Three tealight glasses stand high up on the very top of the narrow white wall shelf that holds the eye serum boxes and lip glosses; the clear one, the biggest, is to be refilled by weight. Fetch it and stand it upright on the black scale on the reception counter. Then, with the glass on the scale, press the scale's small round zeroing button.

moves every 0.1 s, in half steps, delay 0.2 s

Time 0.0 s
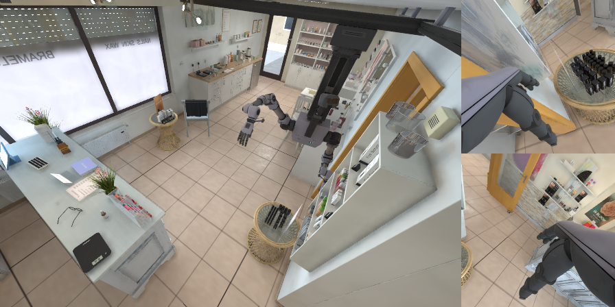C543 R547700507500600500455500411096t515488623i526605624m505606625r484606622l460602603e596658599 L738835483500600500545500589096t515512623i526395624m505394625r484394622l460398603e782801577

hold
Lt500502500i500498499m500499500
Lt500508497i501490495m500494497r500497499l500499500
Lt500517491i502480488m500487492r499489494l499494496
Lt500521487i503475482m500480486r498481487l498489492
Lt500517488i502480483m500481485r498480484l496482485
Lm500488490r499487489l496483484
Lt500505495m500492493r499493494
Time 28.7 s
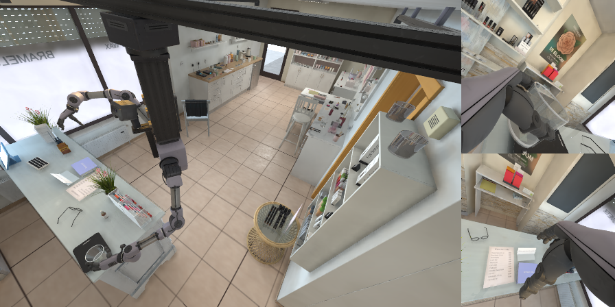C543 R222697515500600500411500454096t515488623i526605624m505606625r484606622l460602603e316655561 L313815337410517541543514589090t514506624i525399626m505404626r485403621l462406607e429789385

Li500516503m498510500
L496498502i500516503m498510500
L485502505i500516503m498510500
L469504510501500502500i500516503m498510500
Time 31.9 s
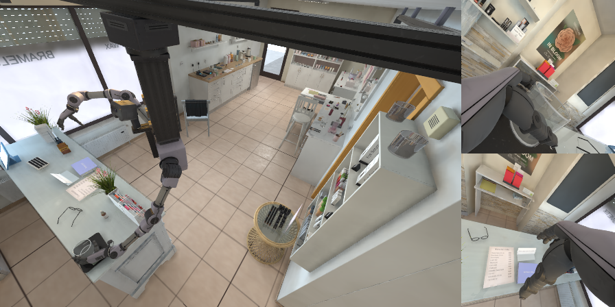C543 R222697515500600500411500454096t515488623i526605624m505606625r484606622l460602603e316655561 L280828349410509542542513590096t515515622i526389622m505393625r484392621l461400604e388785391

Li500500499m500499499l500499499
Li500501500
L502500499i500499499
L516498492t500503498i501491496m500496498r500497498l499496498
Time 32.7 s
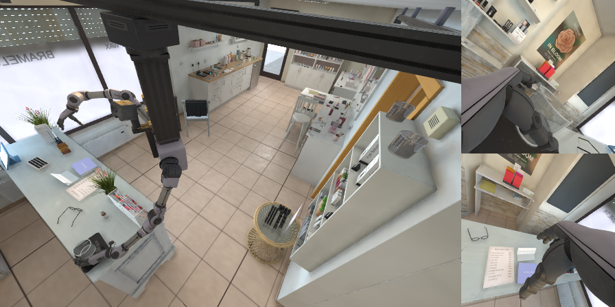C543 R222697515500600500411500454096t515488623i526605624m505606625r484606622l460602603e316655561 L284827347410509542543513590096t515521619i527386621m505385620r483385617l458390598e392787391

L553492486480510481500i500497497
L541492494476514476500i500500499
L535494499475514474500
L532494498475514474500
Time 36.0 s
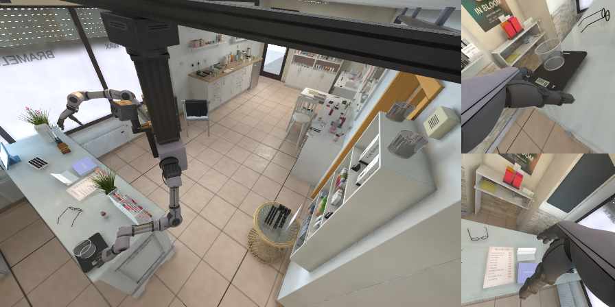C543 R222697515500600500411500454096t515488623i526605624m505606625r484606622l460602603e316655561 L329827344489599513593505537083t580459608i529364605m505358611r481368608l457383592e423793392

Lt487493500i500501501m500506506r500502502l500499499
Lt491505510i499509509m500552523r503524517l502509508
Lt487513516i497521518m500600503r507579515l510546518
Lt479518515i498521516m500598459r509601475l517579495
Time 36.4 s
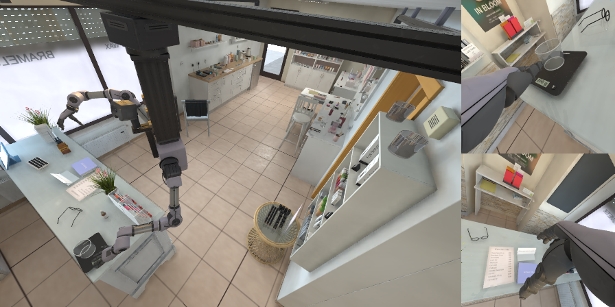C543 R222697515500600500411500454096t515488623i526605624m505606625r484606622l460602603e316655561 L329827344489599513593505537029t560400577i530359600m505352608r480359601l456379587e423793392

Lt479514510i498520511m500558442r506575446l514571460
Lt485510504i499511505m500515457r502529449l507538453
Li499505501r500503477
Lt497503501i500504501m500500494
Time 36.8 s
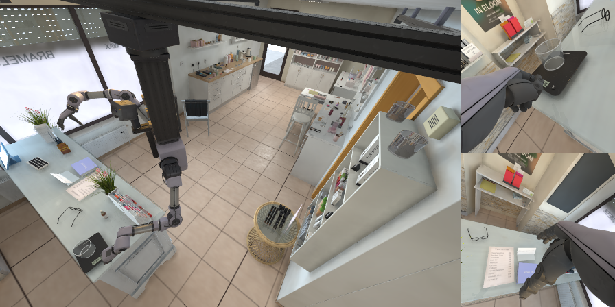C543 R222697515500600500411500454096t515488623i526605624m505606625r484606622l460602603e316655561 L329827344489599513593505537000t538418594i527388622m505460574r489463574l473463573e423793392

L498502501t499501500i500497498r500499495l500499495
L492510511t499501500i501495497
L486522522i501494497m500500499
L479536532i501495497
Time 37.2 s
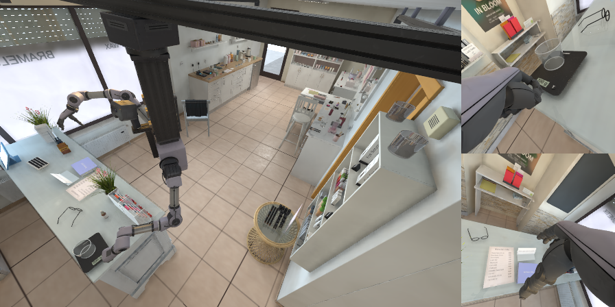C543 R222697515500600500411500454096t515488623i526605624m505606625r484606622l460602603e316655561 L329827344489599513593505537000t533421595i526396625m505460565r489463560l473464556e422794393

L478544534499500498500
L483546525
L493544512i500496497
L499532503i500496497
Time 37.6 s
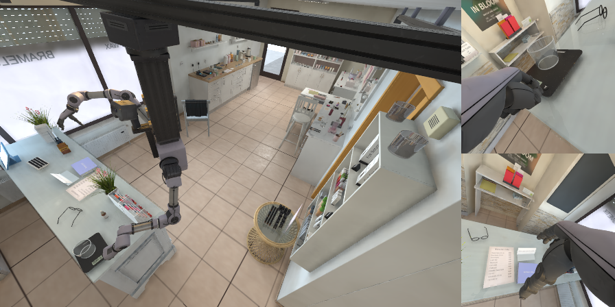C543 R222697515500600500411500454096t515488623i526605624m505606625r484606622l460602603e316655561 L324835351490599513593505536000t533422595i526394624m505460564r489462559l473464554e417798401

L500522500i500496497
L500516500i500496497
L500514500i500496497
L501512502i501496496
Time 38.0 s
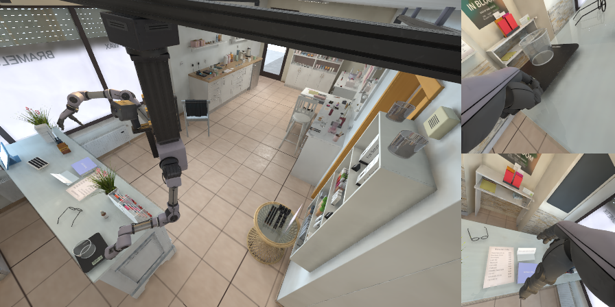C543 R222697515500600500411500454096t515488623i526605624m505606625r484606622l460602603e316655561 L324841351490599513593505536000t533422595i526394624m505460564r489462559l473464554e416798402

L503512501i501495496
Li500496496
Li500498497
L500502500
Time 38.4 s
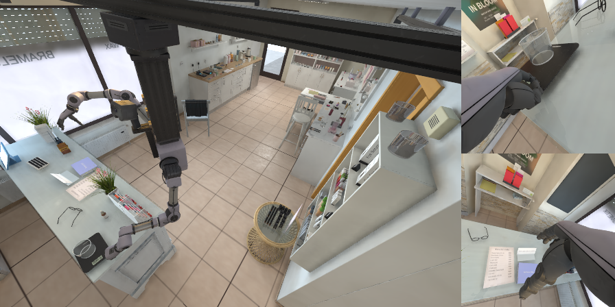C543 R222697515500600500411500454096t515488623i526605624m505606625r484606622l460602603e316655561 L324842351488599512593506536000t533422595i527389620m505460564r489462559l473464554e416799402

L500488500i500502500
L502472499i500501500
L505454497i500503502
L509442491i500502502
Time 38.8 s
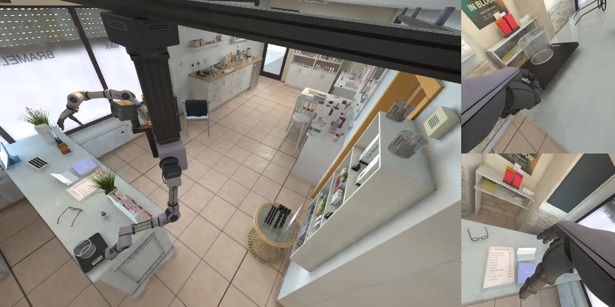C543 R222697515500600500411500454096t515488623i526605624m505606625r484606622l460602603e316655561 L324841351489599512593505536000t533422595i527389619m505460564r489462559l473464554e416798402

L522436481500500500500i500503502
L536434468i500502502
L549438459i500500501
L552446456i500499500
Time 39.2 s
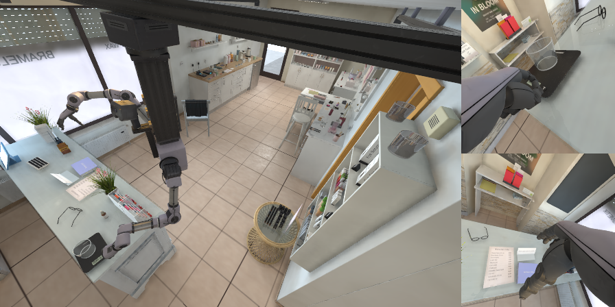C543 R222697515500600500411500454096t515488623i526605624m505606625r484606622l460602603e316655561 L327829349490599512593505537000t533422595i526391621m505460564r489462559l473464554e423795394

L549454459i500498500
L539462466
L532470474
L522480481
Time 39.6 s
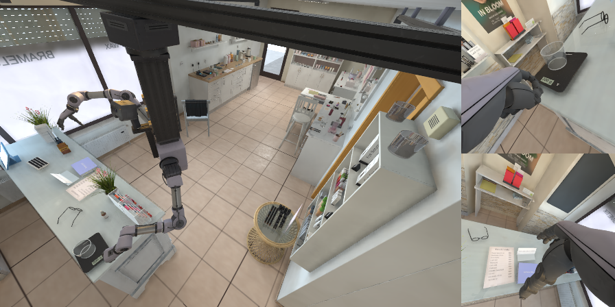C543 R222697515500600500411500454096t515488623i526605624m505606625r484606622l460602603e316655561 L338818340490599512593505537000t533422595i526390621m505460564r489462559l473464554e436784381

L513490490
hold
hold
L500500500
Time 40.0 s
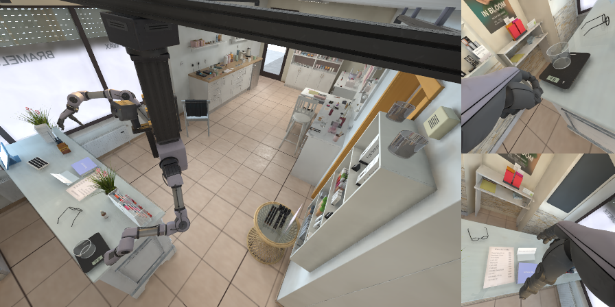C543 R222697515500600500411500454096t515488623i526605624m505606625r484606622l460602603e316655561 L342814337490599512593505536000t533422595i526389621m505460564r489462559l473464554e441779377

hold
Lt500507507i500501500m500501504r500500501
Lt497527523i500502502m500500522r501503514l501503505
Lt490561532i500504503m500474553r500491545l501502527
Lt487576522m500441555r497454561l496478550
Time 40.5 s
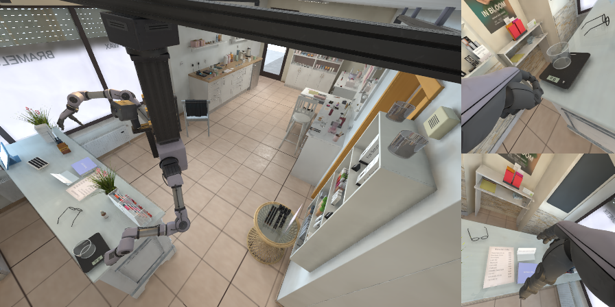C543 R222697515500600500411500454096t515488623i526605624m505606625r484606622l460602603e316655561 L342814337490599512593505537000t532430603i526390622m505462571r489464562l473465555e441779377

Lt485563506m500442536r495436547l488439545
Lt490537496m500462510r496446518l487436522
Lm500480500l492460500
Li500501500r499486498l497487495
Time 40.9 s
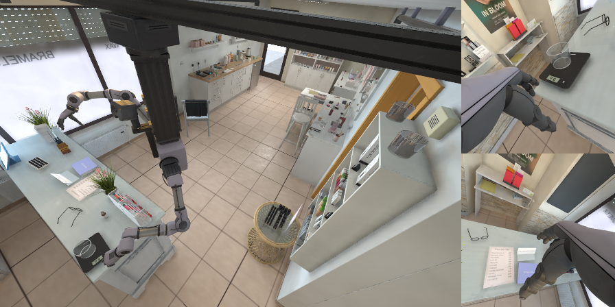C543 R222697515500600500411500454096t515488623i526605624m505606625r484606622l460602603e316655561 L342814337490599512593505537092t517506625i526394624m505404626r485408624l464415610e441779377

Ll498493497
Ll498493496
hold
hold
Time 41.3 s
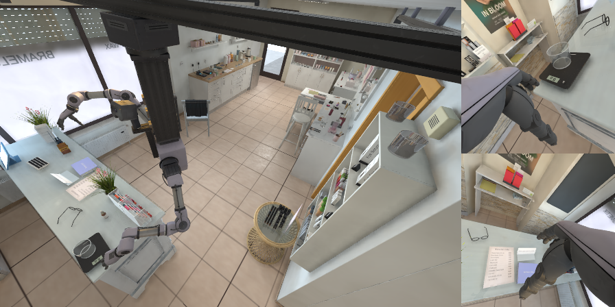C543 R222697515500600500411500454096t515488623i526605624m505606625r484606622l460602603e316655561 L342814337490599512593505537096t515512623i526395624m505393625r484394622l461400604e441779377

Ll500500501
hold
Ll500500501
hold
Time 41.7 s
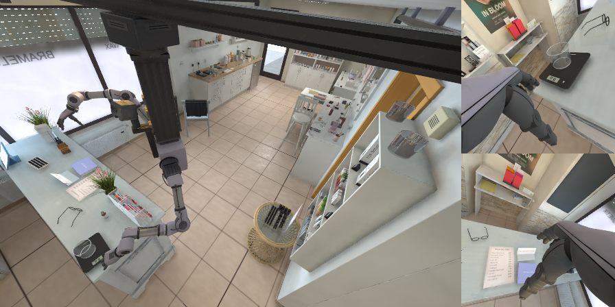C543 R222697515500600500411500454096t515488623i526605624m505606625r484606622l460602603e316655561 L342814337490599512593505537096t515512623i526395624m505393625r484394622l460398603e441779377

hold
hold
Ll500501501
hold
Ll500500501
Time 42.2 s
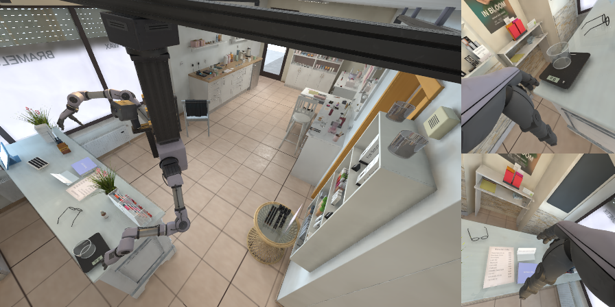C543 R222697515500600500411500454096t515488623i526605624m505606625r484606622l460602603e316655561 L342814337490599512593505537096t515512623i526395624m505393625r484394622l460398603e441779377

Ll500499499
hold
hold
hold
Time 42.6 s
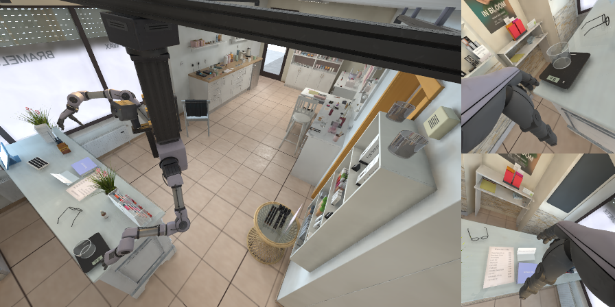C543 R222697515500600500411500454096t515488623i526605624m505606625r484606622l460602603e316655561 L342814337490599512593505537096t515512623i526395624m505393625r484394622l461399604e441779377

done
